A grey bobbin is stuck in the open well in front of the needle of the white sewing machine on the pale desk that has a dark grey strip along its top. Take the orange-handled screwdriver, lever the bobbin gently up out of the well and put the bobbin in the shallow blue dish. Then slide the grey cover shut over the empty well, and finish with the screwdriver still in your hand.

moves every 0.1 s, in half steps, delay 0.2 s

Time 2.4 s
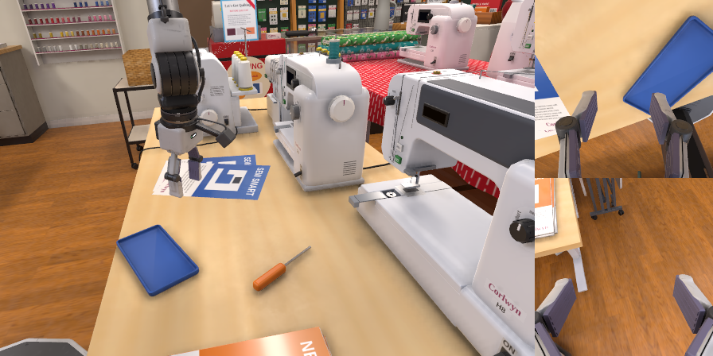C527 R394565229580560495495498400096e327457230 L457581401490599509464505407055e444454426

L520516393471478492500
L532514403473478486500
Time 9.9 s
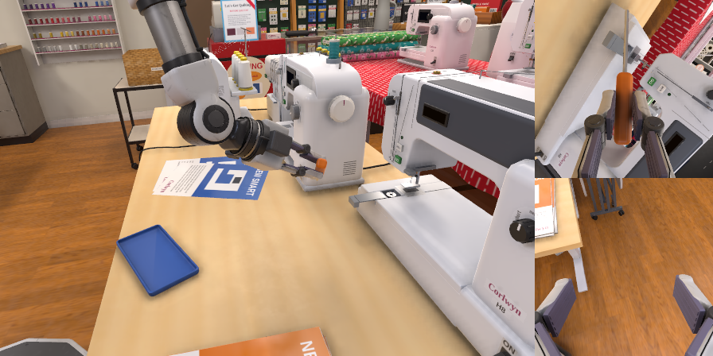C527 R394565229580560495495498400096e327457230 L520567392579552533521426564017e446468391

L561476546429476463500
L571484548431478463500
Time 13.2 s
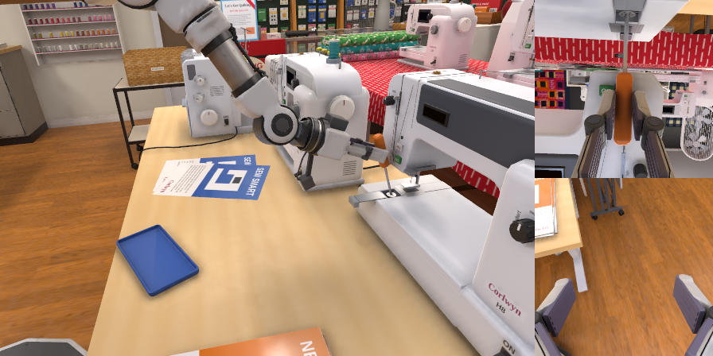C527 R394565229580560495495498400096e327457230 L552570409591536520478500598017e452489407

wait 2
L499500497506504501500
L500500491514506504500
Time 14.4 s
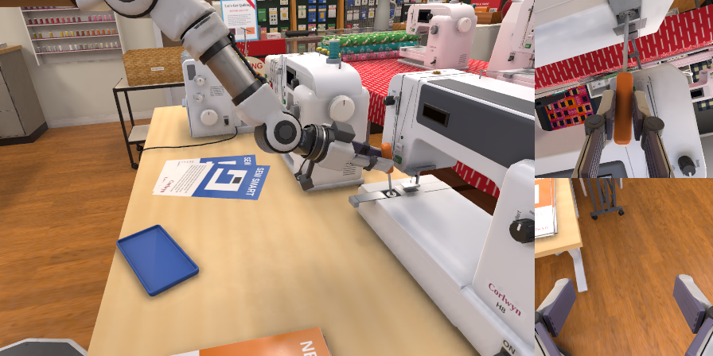C527 R394565229580560495495498400096e327457230 L553571402591536521492467594017e452492401

L496510474538516508500
L494512473538514508500
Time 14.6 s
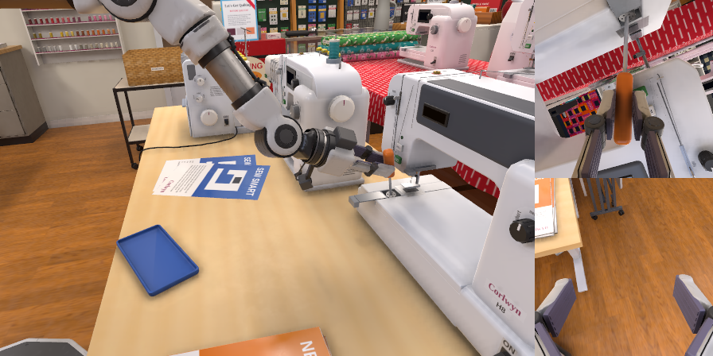C527 R394565229580560495495498400096e327457230 L553573399591537520498456590017e452493399

L494514478536514507500
L494516478536516507500
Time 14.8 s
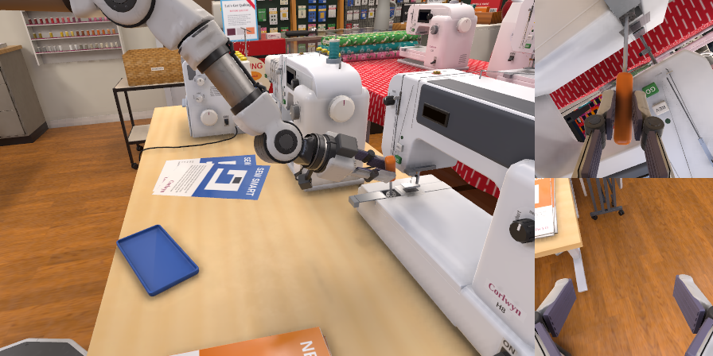C527 R394565229580560495495498400096e327457230 L553574396591537520504445583017e451495397

L494518480536516507500
L493520482537516510500
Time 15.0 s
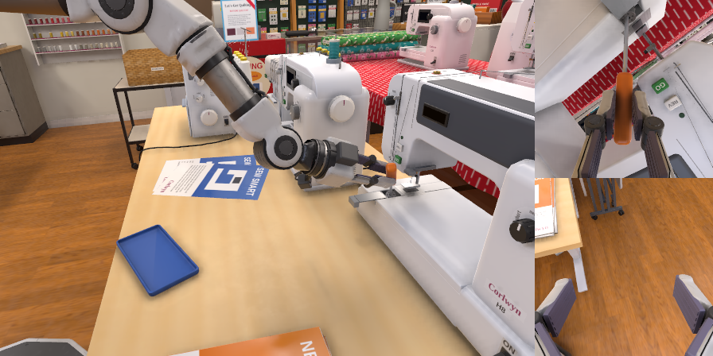C527 R394565229580560495495498400096e327457230 L552576394591536520509435576017e451497395

L494522484535516509500
L494522489535516509500
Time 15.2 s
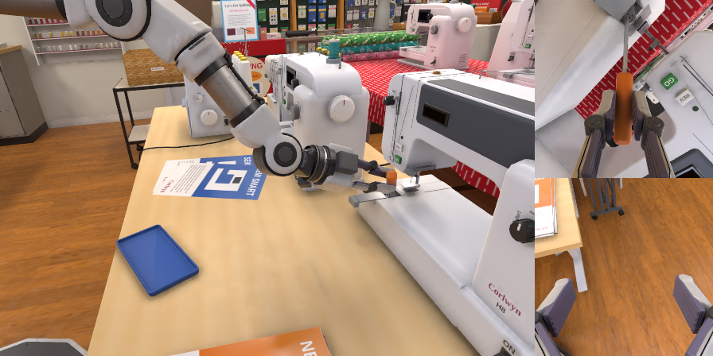C527 R394565229580560495495498400096e327457230 L552578392591536520515426566017e450499394

L494524493535516509500
L495524496535516509500
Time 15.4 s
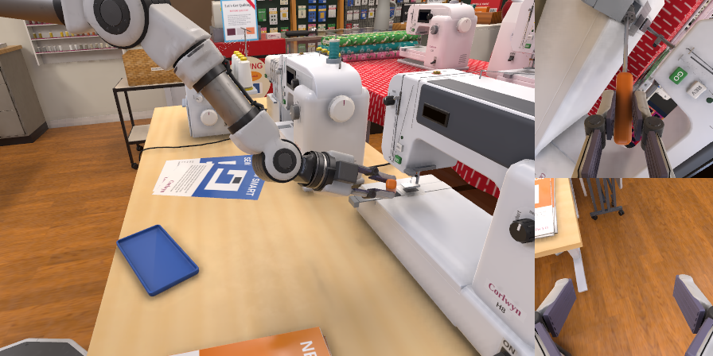C527 R394565229580560495495498400096e327457230 L552580390591536520520419555017e450501393

L496524498535516509500
L494522499536514507500
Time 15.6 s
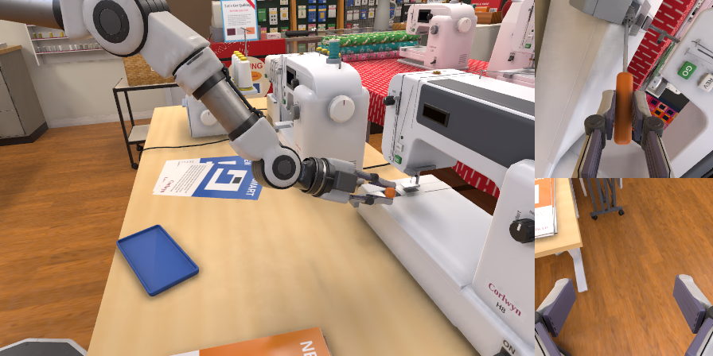C527 R394565229580560495495498400096e327457230 L552583390591537520525414544017e449504392

L493520501536514507500
L490518502535516509500
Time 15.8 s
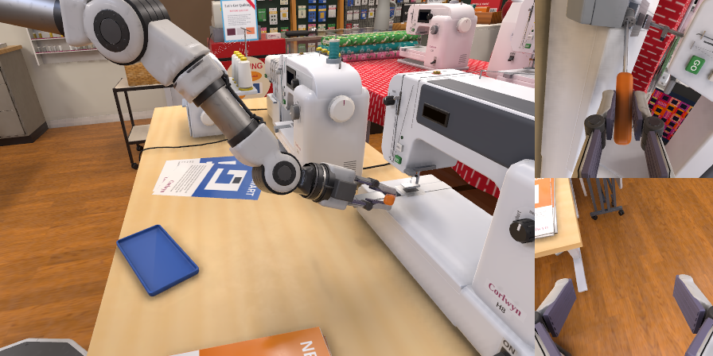C527 R394565229580560495495498400096e327457230 L551585389591537520530410531017e449507391

L490516502537516510500
L488514503537516510500
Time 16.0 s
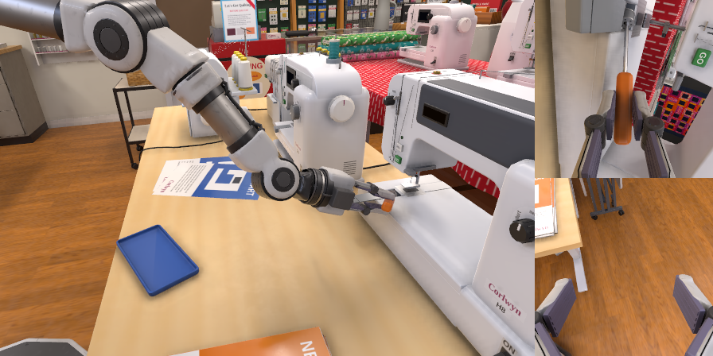C527 R394565229580560495495498400096e327457230 L551587389591536520533407519017e448509391

L486510503538514508500
L483508504536514507500
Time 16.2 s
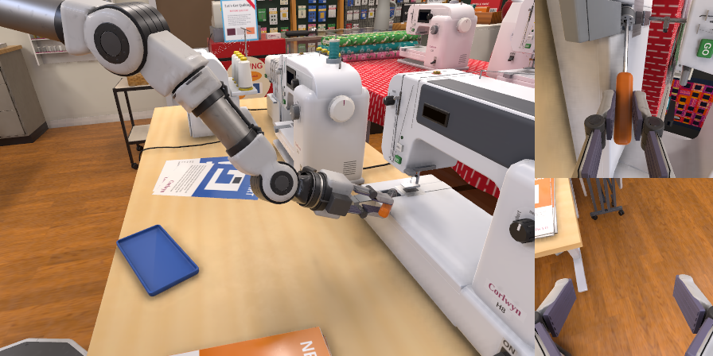C527 R394565229580560495495498400096e327457230 L550589389591537520537407505017e448511391

L482506505536514507500
L482504507536514507500
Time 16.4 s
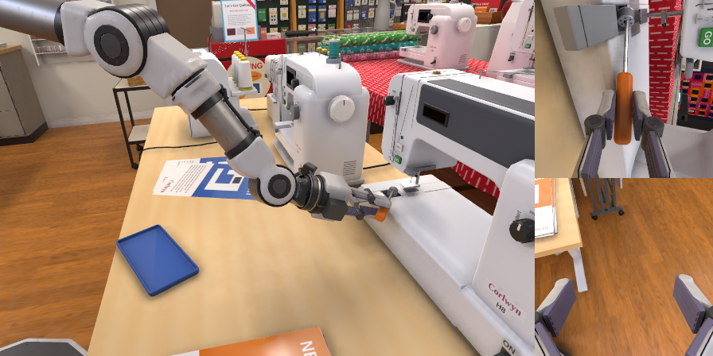C527 R394565229580560495495498400096e327457230 L549590389591537520539408491017e448511391

L480502506534514508500
L481498505529512508500
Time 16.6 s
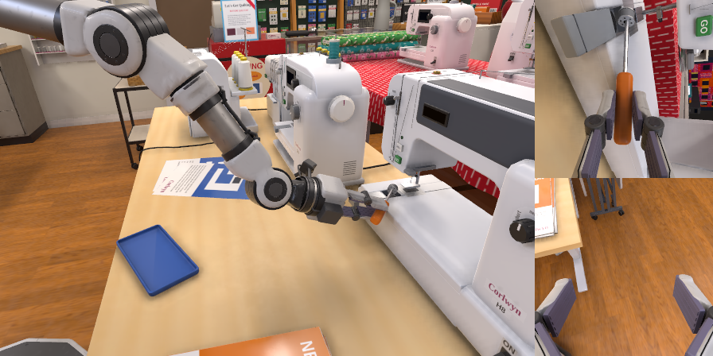C527 R394565229580560495495498400096e327457230 L548591390591536520540411478017e448511391

L488496503518506504500
L493496501508502501500
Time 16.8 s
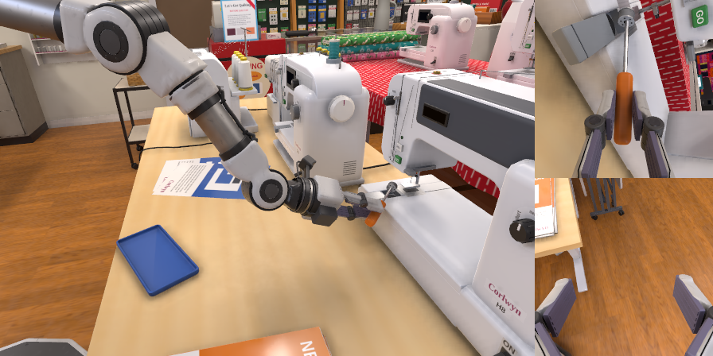C527 R394565229580560495495498400096e327457230 L546592390591537519541415466017e448510391

L495498502
hold
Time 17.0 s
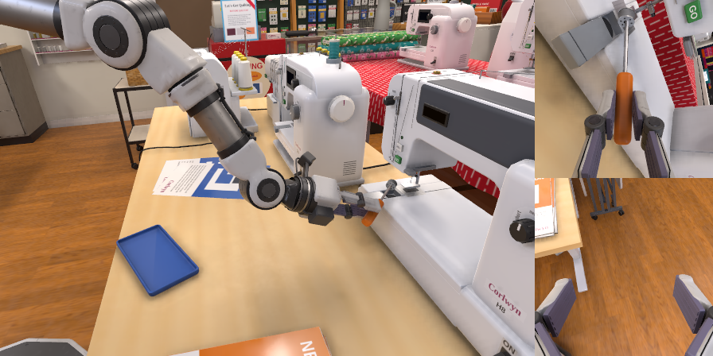C527 R394565229580560495495498400096e327457230 L545591390591537520542418461017e448508391

hold
L481494498500502500500
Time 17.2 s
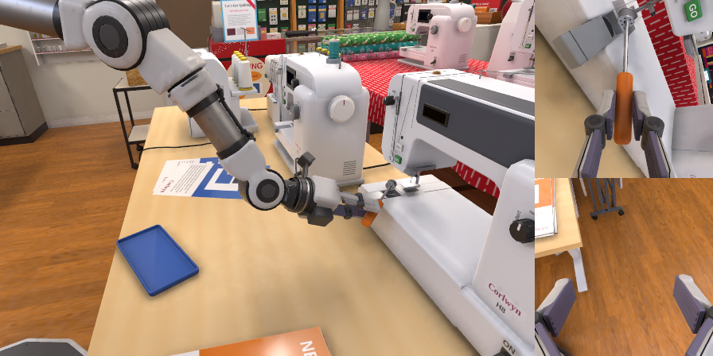C527 R394565229580560495495498400096e327457230 L545591390591537520542418461017e448508391

L462492497504502500500
L443490495506506501500
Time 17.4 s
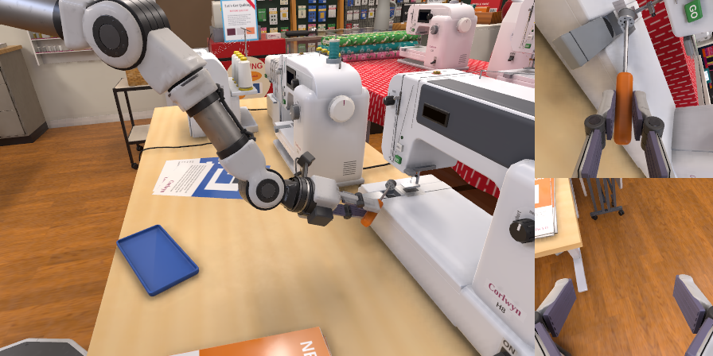C527 R394565229580560495495498400096e327457230 L545591390591537520542418461017e448508391

L431492494506508501500
L415494494505514502500
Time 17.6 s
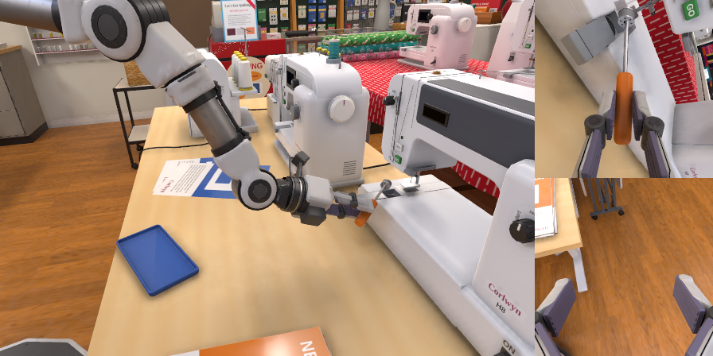C527 R394565229580560495495498400096e327457230 L541591390591536519541419459017e449505390

L401496496508518501500
L393498499508524501500
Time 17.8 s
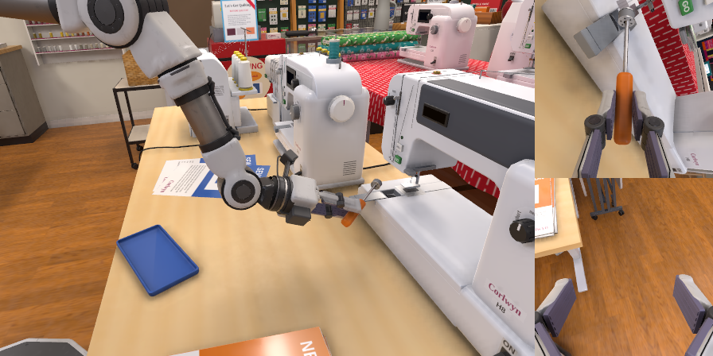C527 R394565229580560495495498400096e327457230 L534590389592537517540420456017e449501390

L390502502508528501500
L391504505507532503500
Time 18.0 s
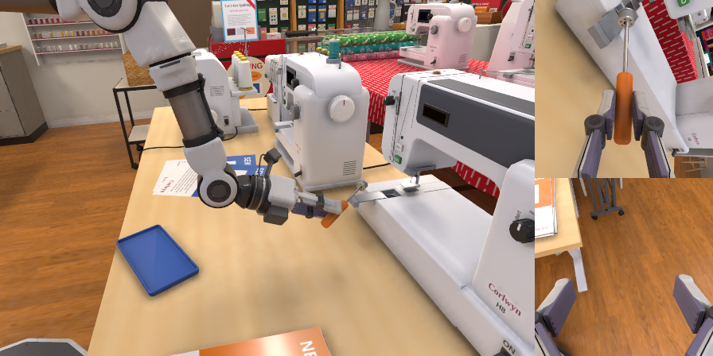C527 R394565229580560495495498400096e327457230 L524590389592537512538421451017e450496390

L389504508505534502500
L390504513504536502500
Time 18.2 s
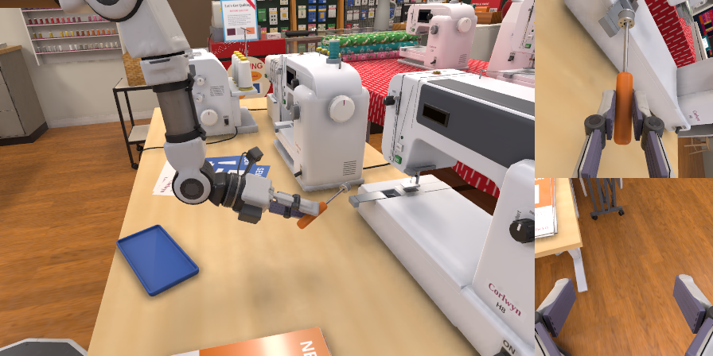C527 R394565229580560495495498400096e327457230 L514590389593537504533423446017e450493392

L391504516504540500500
L394504517504542500500
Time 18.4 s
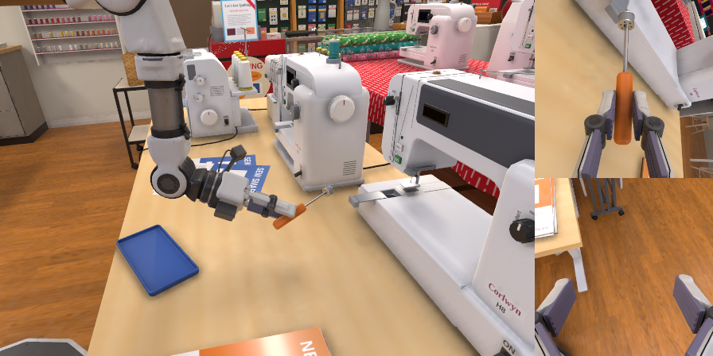C527 R394565229580560495495498400096e327457230 L503590389592538494528424441017e451491395

L398506519502542501500
L402506520501542503500
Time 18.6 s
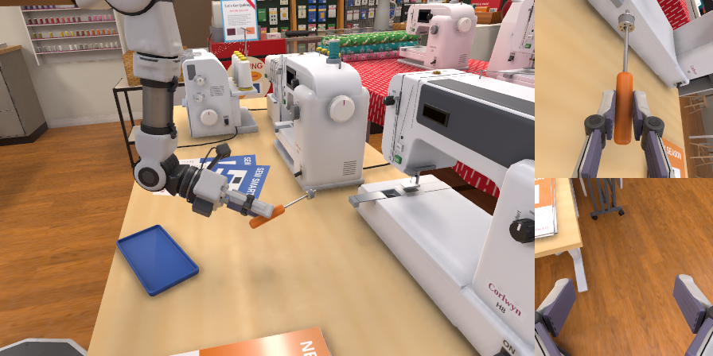C527 R394565229580560495495498400096e327457230 L493591391591539483520426436017e452491401

L404506519499542502500
L408504521499542502500
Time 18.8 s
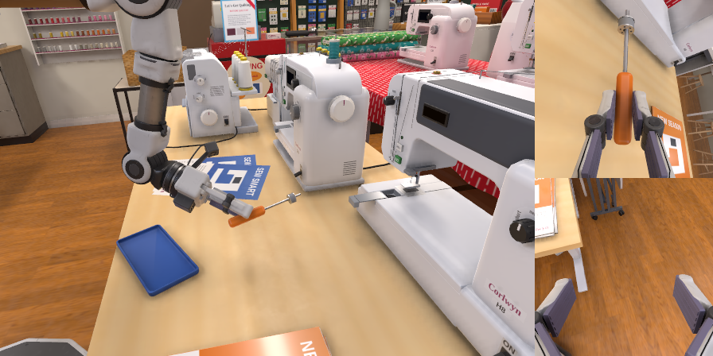C527 R394565229580560495495498400096e327457230 L483591392587540471512426434017e453493409

L408504521499542502500
L409504519498542504500
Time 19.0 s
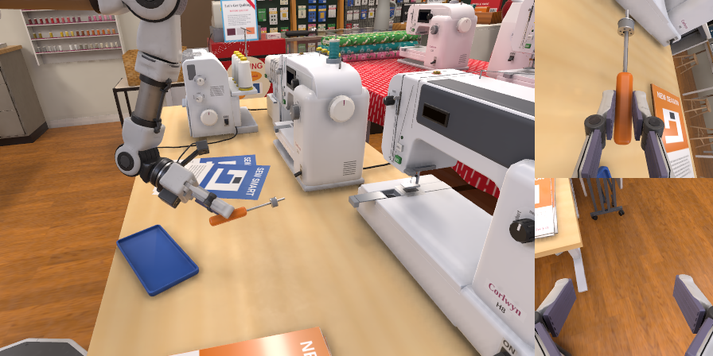C527 R394565229580560495495498400096e327457230 L474592394582540460504426433017e453495419

L409506519496542505500
L410506517495542507500
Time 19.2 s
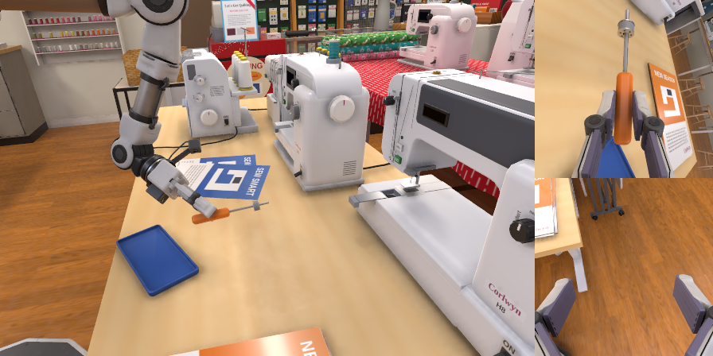C527 R394565229580560495496498400096e327457230 L466592396576541450495426433017e452496429

L406508516497542507500
L401510511496542509500
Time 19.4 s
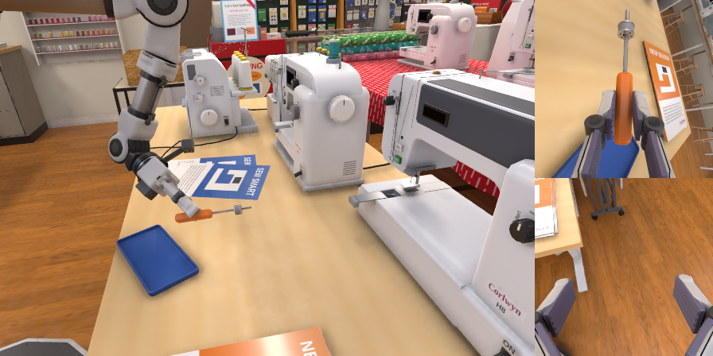C527 R394565229580560495496498400096e327457230 L457593398568541439488425435017e449498439

L395512506495540511500
L392516498495534511500
